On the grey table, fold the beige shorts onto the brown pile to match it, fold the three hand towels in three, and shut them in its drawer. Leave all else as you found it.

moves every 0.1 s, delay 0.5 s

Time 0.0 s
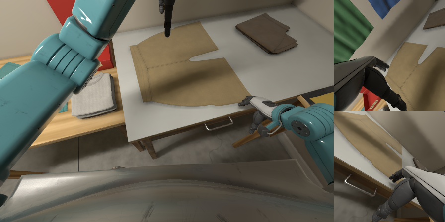C562 R577620306500600500494500600096t515488623i521606624m504606625e611589219 L499557354500600500506500400096t515512623i521394624m504394625e449553304 E497562

hold
E491497
E468490
E435480
E403470
E379463
E366459
E368460
E384464
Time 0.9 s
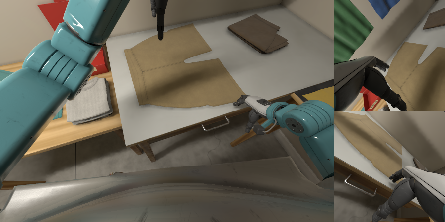C560 R568620315500600500482500598096t515488623i521606624m504606625e612590232 L485557352500600500518500402096t515512623i521394624m504394625e441553296 E490560

E412473
E447484
hold
hold
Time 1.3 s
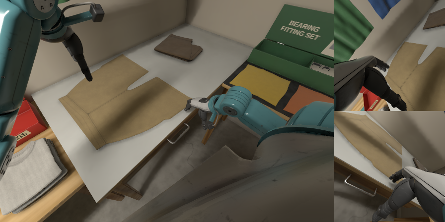C549 R508624336500600500428500569096t515488623i521606624m504606625e592593295 L418560318500600500572500431096t515512623i521394624m504394625e415557247 E454549

hold
hold
hold
hold
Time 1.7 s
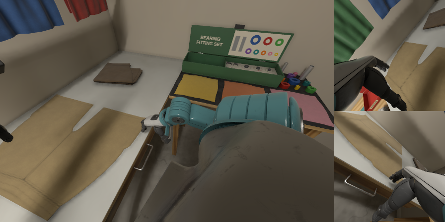C545 R483625335500600500413500550096t515488623i521606624m504606625e574594314 L400562296500600500587500450096t515512623i521394624m504394625e414558226 E440545

E502498
E517488
E545470
E579447
E608428
E627415
E633411
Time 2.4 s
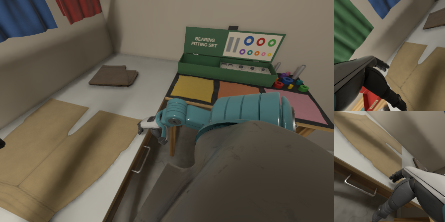C544 R484625335500600500414500551096t515488623i521606624m504606625e575595313 L401562297500600500586500449096t515512623i521394624m504394625e414558227 E441544

E624417
E601432
E567455
hold
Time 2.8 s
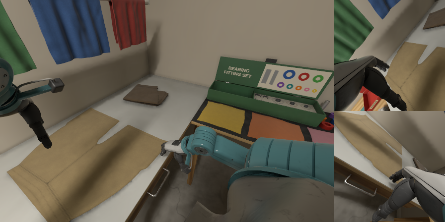C528 R528631330500600500442500582096t515488623i521606624m504606625e602600273 L436568329500600500558500418096t515512623i521394624m504394625e420564260 E465528

hold
hold
hold
hold
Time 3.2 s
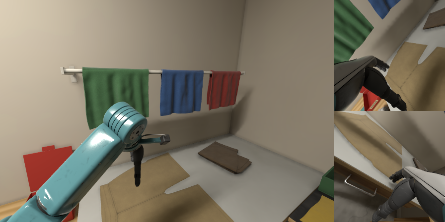C511 R569637308500600500483500599096t515488623i521606624m504606625e612607224 L486574347500600500517500401096t515512623i521394624m504394625e442571291 E491511

hold
R500499501 Lm500501500
R500496505t500506501i500494501m500494500 L497501501t500494501i500506501m500506500
R499491511500501500500t500511501i500489501m500488500 L495501502500501500500t500489501i500511501m500512500e491499501
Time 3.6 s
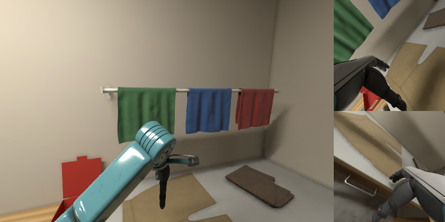C508 R575639302500600500491500600096t515488623i521606624m504606625e611608216 L496576347500600500509500400096t515512623i521394624m504394625e447572296 E495508

R499486516501502500500t500511501i500488501m500488500 L492502503501502500500t500489501i500512501m500512500e487498501
R499482521t500512500i500488500m500488500 L490502503t500487500i500512500m500512500e485498501
R499479525501502500500t500512500i500489500m500488500 L488503503501502500500t500488500i500511500m500512500e482498501
R499476529501502500500t500512500i500489500m500488500 L487504504501502500500t500488500i500511500m500512500e479497501
R498474531501502500500t500513500i500489500m500488500 L486503505501502500500t500488500i500511500m500512500e477495500
R498474531501502500500t500505500i500498500m500499500 L485503505501502500500t500495500i500502500m500501500e477494499
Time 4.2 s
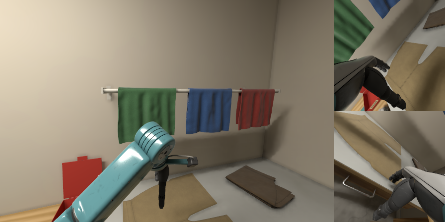C508 R575636305500600500492500600087t515496624i521597626m504598625e612609222 L494576348500600500508500400087t515504624i521403626m504402625e444571296 E495508

R498473531502503500500t501515498i500491499m500496499 L485503505501503499500t501484498i500509499m500504499e476495498
R498473531t500501500i500497500m500497500 L485504505501503499500t500499500i500503500m500503500e477495498
R498474532501502500500t500505500i500494500m500496500 L484504505501502500500t500495500i500506500m500504500e477494497
R499474532502503500500t501516497i500488498m500491499 L485503505501502500500t499504500i500499500e479494497
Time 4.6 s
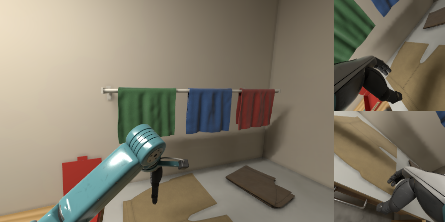C508 R574625318500600502495498600055t515511624i521582626m504582625e613609239 L488577350500600502505502400055t515489624i521418626m504418625e435570297 E495508

R498473531t500498500i500501500m500499500 L485503504501503500500t500502500e482497496
R498473531501502500500 L485504504501503500500
R498473532502503500500 L485504505501502500500
R498474531 L485504505501502500500
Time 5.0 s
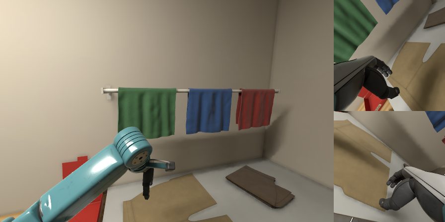C508 R574615330500600503498497600043t516519624i521576625m504579625e611605257 L483579352500600504501504400042t516480624i521424625m504422625e425568296 E495508

R499474531502502500500 L485504505501502500500
R499474531502503500500 L485504505501502500500
R499476529 L486503504501502500500
R498478526502502500500 L488503504502502500500
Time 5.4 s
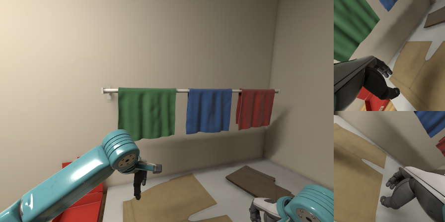C508 R573602346500600505503495600043t515518624i521576625m504576625e606600273 L475581354500600506497506400045t515483624i521423625m504423625e418568294 E495508

R499482521502502500500 L490503503501502500500
R499485517 L491502503
R499488514501501500500 L494501502501501500500
R500491510 L496501501501501500500
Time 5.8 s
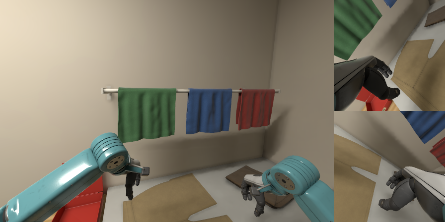C508 R572593357501600507506493600045t515517624i521577625m504577625e600592285 L470582356500600507494507400045t515483624i521423625m504423625e413570292 E495508

R500496505 L497501501
hold
hold
R500500500
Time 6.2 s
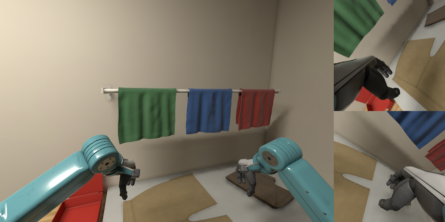C508 R572585367501600508508492599045t515517624i521577625m504577625e596586292 L465583358500600509492509401045t515483624i521423625m504423625e410571290 E495508

hold
R500504500e499505501 L500504500e501506501
R500511501e498513502 L500510500e503516503
R500518501e498521504 L500518501499500500500e504526505
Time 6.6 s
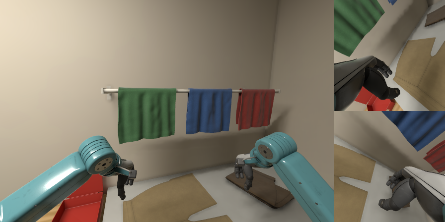C508 R572584368501600508509491599045t515517624i521577625m504577625e596585292 L464584358501600509491509401045t515483624i521423625m504423625e410571290 E495508

R500523501e499525504 L500523501e504532505
R500528501e500528503 L501527501e504535504
R500526500e500527503 L501526501e503533504
R500522500e500525504 L500523500e502529505
R500520500499500500500e500523505 L499520500e501527505
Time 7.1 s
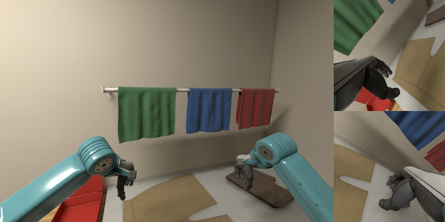C508 R572584367501600508508491599045t515517624i521577625m504577625e595586292 L465584357501600508491508401045t515483624i521423625m504423625e411573290 E495508

R500521500e500523505 L500521500e501527505
R500521501e501523505 L500521500e501527506
R500521500e501524505 L500521500e502527506
R500519500e501524505 L501520500e502526506
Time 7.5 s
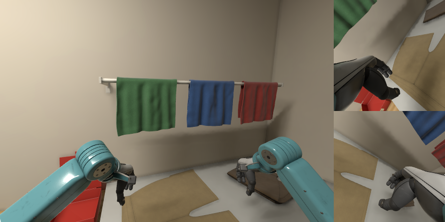C508 R572586364501600508509491599045t515517624i521577625m504577625e596589289 L465586353501600508491508401045t515483624i521423625m504423625e413578288 E495508

R500520500e501524505 L500520500e502526506
R500520500e501524505 L500520500e502527507
R500520500e501525505 L500521500e503528507
R500519500e501524506 L500519500e504528507
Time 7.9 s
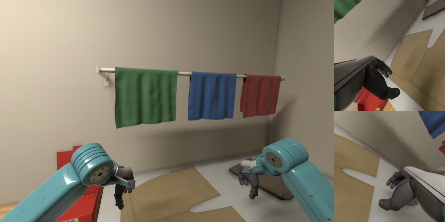C508 R572586360501600508508492599045t515517624i521577625m504577625e596590287 L465586349501600508491508401045t515483624i521423625m504423625e413581286 E495508

R500515499501500500500e501522507 L500515499e504526508
R500509498e500516507 L500508499e505520508
R500502499 L500502499e505510504
L500499499501500500500
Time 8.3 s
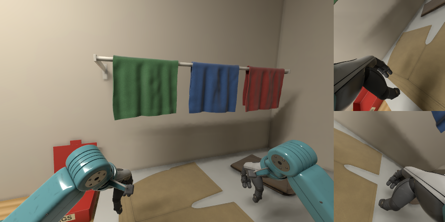C508 R573585356501600508508492599045t515517624i521577625m504577625e597592286 L466585345501600508491508401045t515483624i521423625m504423625e415584285 E495508

hold
R500502500
hold
E499503
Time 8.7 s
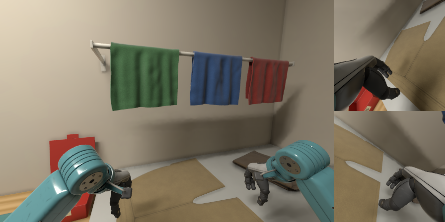C508 R573582351501600509508491599045t515517624i521577625m504577625e597591284 L466582341501600508491508401045t515483624i521423625m504423625e417584284 E495508

E497521
E494551
E491579
E490591
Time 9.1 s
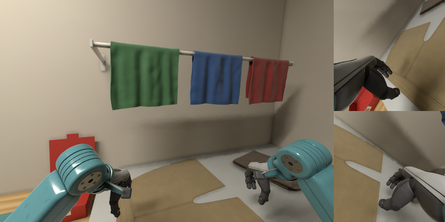C508 R573582352501600509508491599045t515517624i521577625m504577625e597591284 L466582341501600509491509401045t515483624i521423625m504423625e417585284 E495508

E491581
E494553
hold
hold
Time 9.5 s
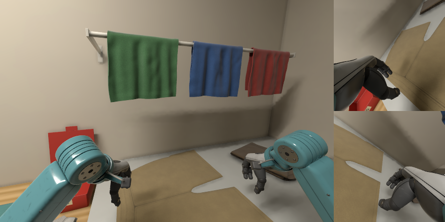C515 R571579352501600509507491599045t515517624i521577625m504577625e597588286 L464580340501600509493509401045t515483624i521423625m504423625e416582282 E494515

hold
hold
hold
hold
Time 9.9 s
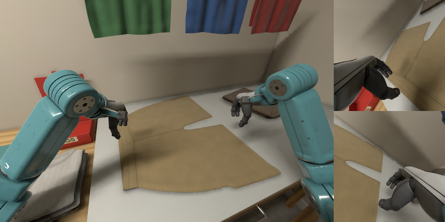C534 R566573356500600509503491600045t515517624i521577625m504577625e594581290 L460573340500600509497509400045t515483624i521423625m504423625e414575280 E492534

hold
Re513492498
Re525483495
Re529477493
Re527475492
Re525474492
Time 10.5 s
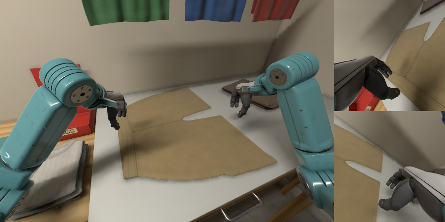C535 R566572356500600509503491600045t515517624i521577625m504577625e594581291 L460572340500600509497509400045t515483624i521423625m504423625e414574280 E492535

Re522474492
Re519474492
Re514478493
hold
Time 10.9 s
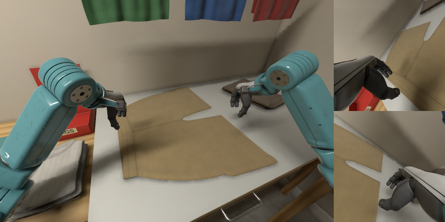C535 R566572356501600509503491600045t515517624i521577625m504577625e605572288 L460572340500600509497509400045t515483624i521423625m504423625e414574280 E492535

hold
hold
hold
hold
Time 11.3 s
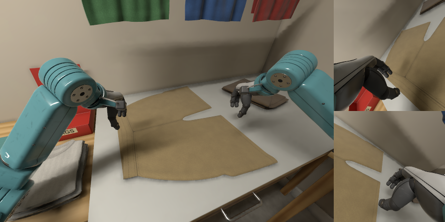C535 R566572356501600509503491600045t515517624i521577625m504577625e613561285 L460572340500600509497509400045t515483624i521423625m504423625e414574280 E492535

Le494494501
Le484484501
L500499500e479477500
Le479474498
Le480473497
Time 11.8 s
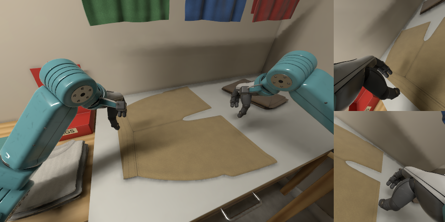C535 R566572356500600509503491600045t515517624i521577625m504577625e613561285 L460572340500600509497509400045t515483624i521423625m504423625e414575280 E492535

Le485479498
hold
hold
hold
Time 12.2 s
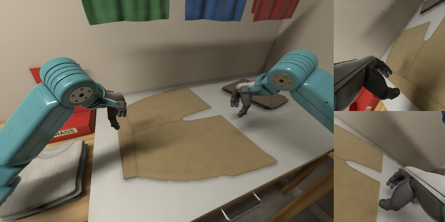C535 R566572356500600509503491600045t515517624i521577625m504577625e613561285 L460572340500600509497509400045t515483624i521423625m504423625e406566280 E492535

hold
L500501500
B502496504
B505487513
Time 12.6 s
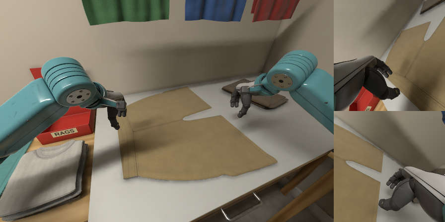C535 R566572356500600509503491600045t515517624i521577625m504577625e613561285 L460572340500600509497509400045t515483624i521423625m504423625e402560279 E492535

B510475525
B515464535
B520455544
B523449551
B524445555
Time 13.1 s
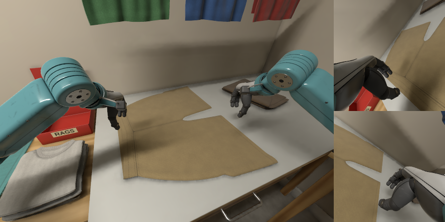C535 R566572356500600509503491600045t515517624i521577625m504577625e614561286 L460572340500600509497509400045t515483624i521423625m504423625e403561279 E492535

B525444556
B524446555
B523450551
B520456544
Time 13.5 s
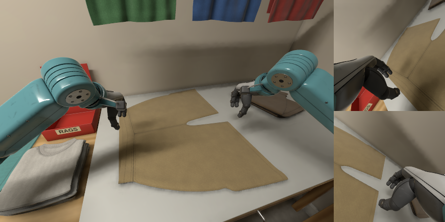C535 R566572356500600509503491600045t515517624i521577625m504577625e614561289 L460572340500600509497509400045t515483624i521423625m504423625e404561279 E492535

B516464536
B511474526
B506485515
hold
